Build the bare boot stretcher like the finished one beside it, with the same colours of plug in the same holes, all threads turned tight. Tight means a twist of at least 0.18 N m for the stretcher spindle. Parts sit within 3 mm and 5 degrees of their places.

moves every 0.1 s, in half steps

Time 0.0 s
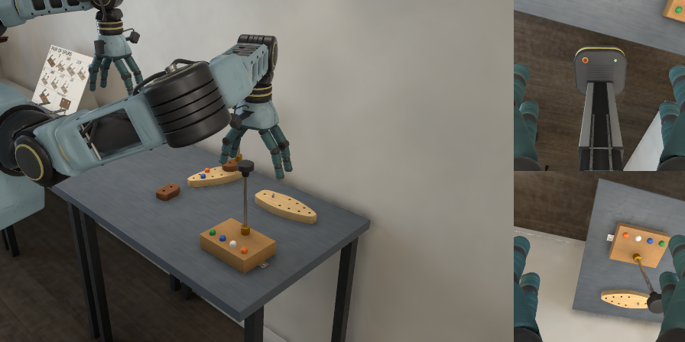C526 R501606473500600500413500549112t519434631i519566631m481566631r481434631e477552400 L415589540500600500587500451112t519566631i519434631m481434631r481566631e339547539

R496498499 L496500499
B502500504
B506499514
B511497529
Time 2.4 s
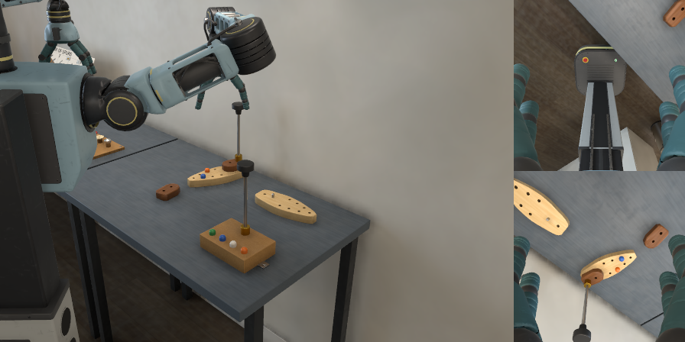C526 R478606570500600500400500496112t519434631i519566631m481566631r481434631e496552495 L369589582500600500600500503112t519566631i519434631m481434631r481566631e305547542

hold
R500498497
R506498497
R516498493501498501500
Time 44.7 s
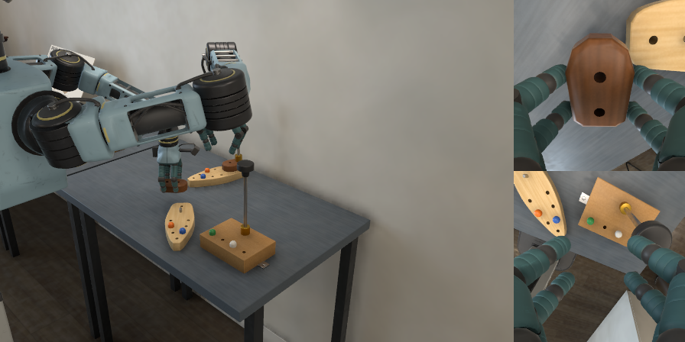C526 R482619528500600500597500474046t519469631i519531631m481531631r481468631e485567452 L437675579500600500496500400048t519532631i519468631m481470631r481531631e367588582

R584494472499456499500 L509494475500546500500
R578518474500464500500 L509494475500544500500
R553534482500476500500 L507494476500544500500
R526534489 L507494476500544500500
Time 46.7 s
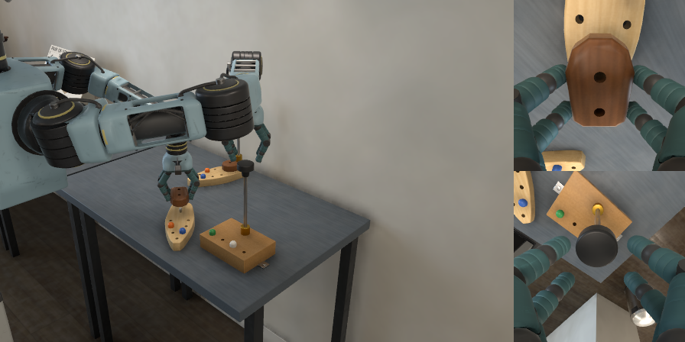C526 R495624525500600500600500495046t519469631i519531631m481531631r481468631e486570448 L446672558500600500401500486048t519532631i519468631m481470631r481531631e376588575

L502534487500522500500
L500532494
L499520499
hold
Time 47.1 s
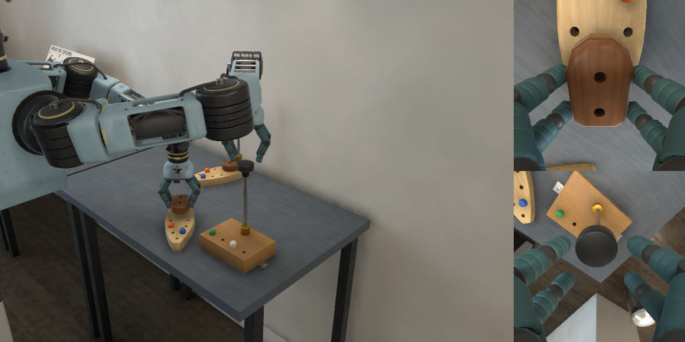C526 R495624525500600500600500495046t519469631i519531631m481531631r481468631e486570448 L447678557500600500400500493048t519532631i519468631m481470631r481531631e378591573

hold
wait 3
L494498500
R494498500e498494507 L493496498
hold
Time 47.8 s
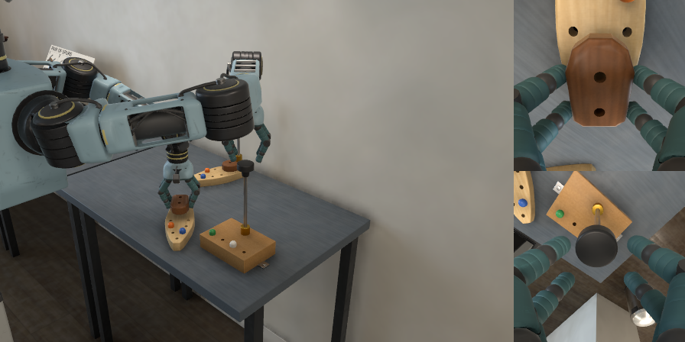C526 R495625524500600500600500495046t519469631i519531631m481531631r481468631e486570448 L446678557500600500400500493048t519532631i519468631m481470631r481531631e378591573

hold
L497498500
hold
R497500500
L496500507
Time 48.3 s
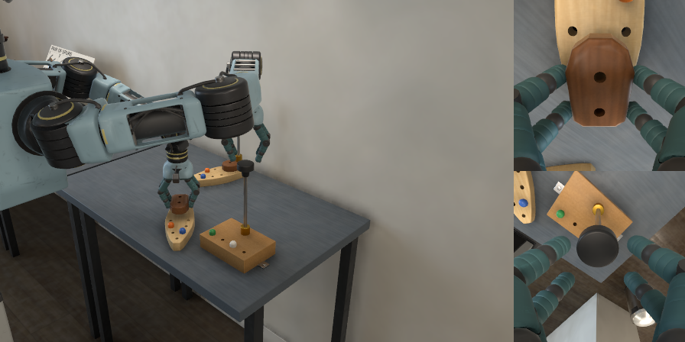C526 R495624525500600500600500495046t519469631i519531631m481531631r481468631e486569448 L446677557500600500400500493048t519532631i519468631m481470631r481531631e378591573

L495500521
L495500530
L498502530
L498506521
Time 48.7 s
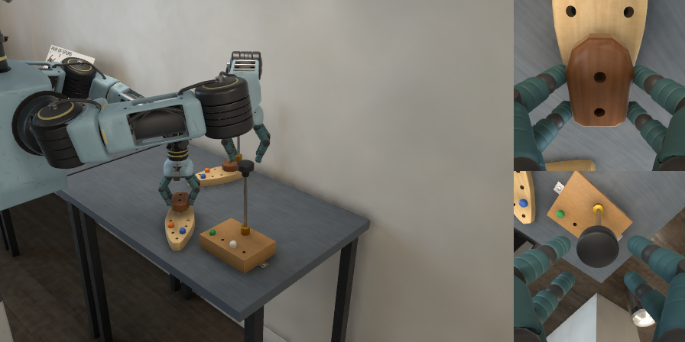C526 R495625525500600500600500495046t519469631i519531631m481531631r481468631e486569448 L446678562500600500400500493048t519532631i519468631m481470631r481531631e377592574

L497512511
L497518503
L497524500
L497522500
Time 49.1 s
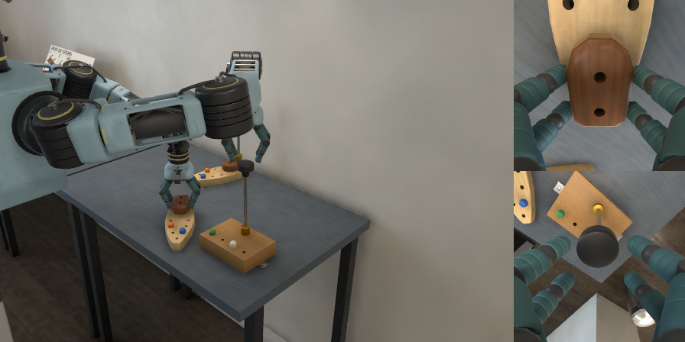C526 R495625525500600500600500495046t519469631i519531631m481531631r481468631e486569448 L446682563500600500400500493048t519532631i519468631m481470631r481531631e377594573

hold
hold
hold
hold
R496514501
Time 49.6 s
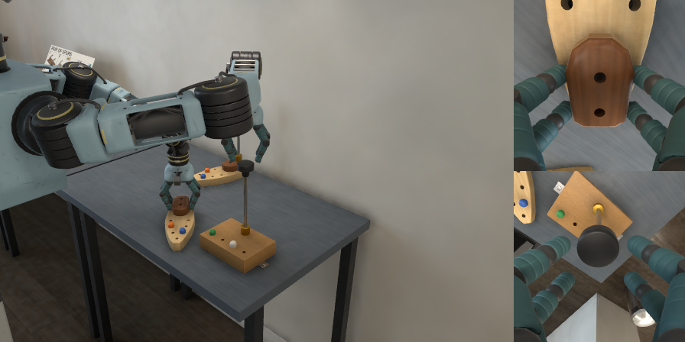C526 R495625525500600500600500495046t519469631i519531631m481531631r481468631e486569448 L446682563500600500400500493048t519532631i519468631m481470631r481531631e377595573

R496530504
R496540504
R496540501t500506500i500494500m500494500r500506500
R497528500t500512500i500488500m500488500r500512500
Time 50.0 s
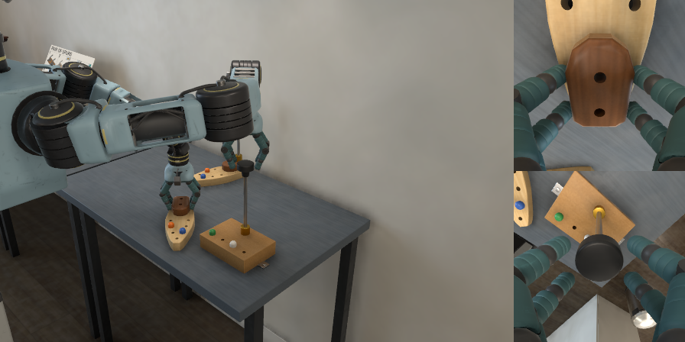C526 R495631525500600500600500495044t519470631i519530631m481530631r481469631e487571449 L446682563500600500400500493048t519532631i519468631m481470631r481531631e377595573

Rt500512500i500488500m500488500r500512500
R497504500t500501499i500498499m500497499r500503499
Rt500505498i500491497m500491497r500509497
Rt500511496i500484494m500483494r500517494
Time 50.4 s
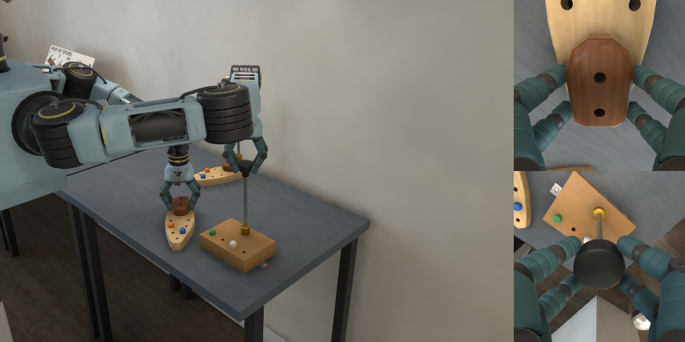C526 R495633525500600500600500495028t519478630i519522630m481522631r481478631e487572449 L446682563500600500400500493048t519532631i519468631m481470631r481531631e377595573

Rt500511497m500484495r500516495
hold
Rt500508498 Lt500489498i500518496m500516497r500484497
Ri500487496 Lt500496499i500506499m500505499r500495499
Lt500501500i500499500m500499500r500501500
L497500500t500503500i500497500m500497500r500503500
L497494500t500505500i500495500m500495500r500505500
L496474499t500509500i500492500m500490500r500510500
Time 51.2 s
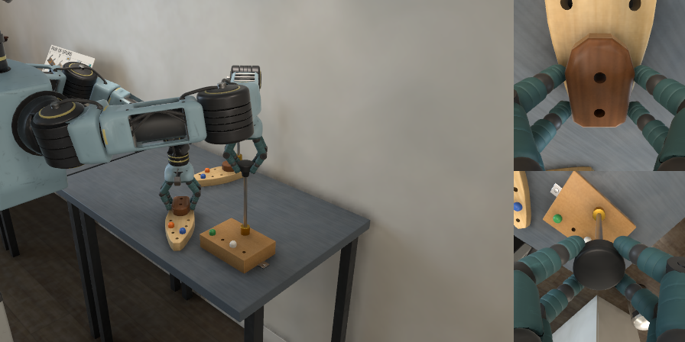C526 R495633525500600500600500495022t519481630i519519630m481520630r481480630e487572449 L446682563500600500400500493054t519535631i519465631m481467631r481534631e377595573

L496450499501498499500t500494501i500505501m500505501r500495501
L497440491501490496500t500488500i500512500m500512500r500488500e494460514
L497444486503478494500t500488500i500512500m500512500r500488500
L497462480503466492500t500488500i500512500m500512500r500488500
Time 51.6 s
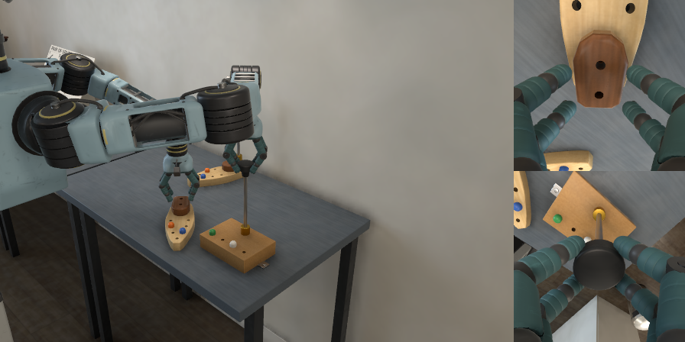C526 R495633525500600500600500495022t519481630i519519630m481520630r481480630e487572449 L446673562502600501401502487041t519528631i519471631m481472631r481528631e376588575

L499480476504458490500t500488500i500512500m500512500r500488500
L499492473503456489500t500488500i500512500m500512500r500488500
L499494473503456489500t500496500i500504500m500503500r500496500
L499494473503456486500t500494498i500511497m500511497r500490497
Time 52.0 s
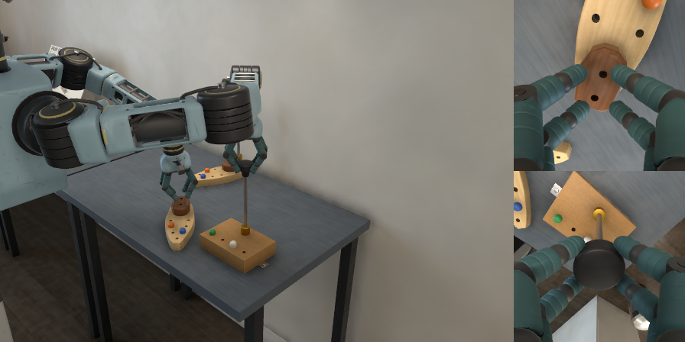C526 R495633525500600500600500495022t519481630i519519630m481520630r481480630e487572449 L447671558507600505408509462018t519516631i519483631m481484631r481517631e375585576

L499496473503454486500t500496500i500505500m500504500r500495500
L498496475502454487500t500495498i500508497m500508497r500492497
L499496473500456486500t500491497i500513495m500513495r500487495
L499494473499456484500t500499500i500503500m500502500r500498500
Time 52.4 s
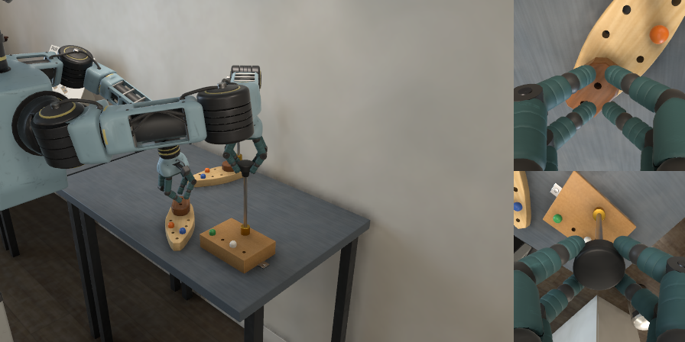C526 R495633525500600500600500495022t519481630i519519630m481520630r481480630e487572449 L447670553514599509423516439004t519511629i519491629m481491629r481509629e375584576

L499494473499456484500t500496498i500508497m500508497r500493497
L498494475499456484500t500503502i500497502m500498502r500502502
R497496500 L499496473499456484500t500503502i500494502m500495502r500505502
R497480500 L499496473497456483500i500493503
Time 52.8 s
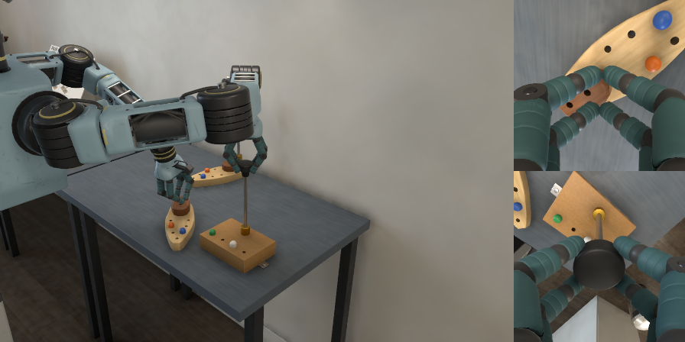C526 R495633525500600500600500495022t519481630i519519630m481520630r481480630e487572449 L448669549520597514444523420002t519511630i519493629m481492630r481508629e376584576

R497460500 L499496473496456482500
R496444499t499509497i501484494m501484494r501516494 L499494473496456482500
R496434499t499507497i501487495m501486495r501514495 L498494472496458482500
R494424500t499509497i501485494m501484494r501516494 L499496473493458482500
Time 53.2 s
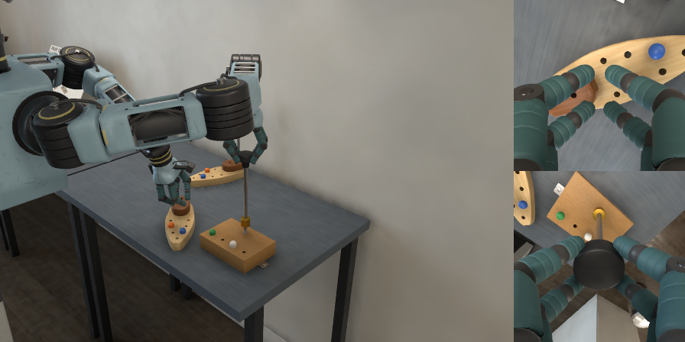C526 R495625525500600500600500495022t519481630i519519630m481519630r481480630e486570448 L448668544526595518470526408008t519512631i519488631m481488631r481512631e377585575

R489420505500496500500t499511496i501482493m501482493r501518493 L498496475493458482500
R470436524500484500500t500512496i501480492m501480492r501520492 L498496475492458480500
R448460542500470500500i501481492m501480492r501520492e489476547 L498496475493458479500
R431482556499460501500i501481492m501480492r501520492 L499496473493458479500
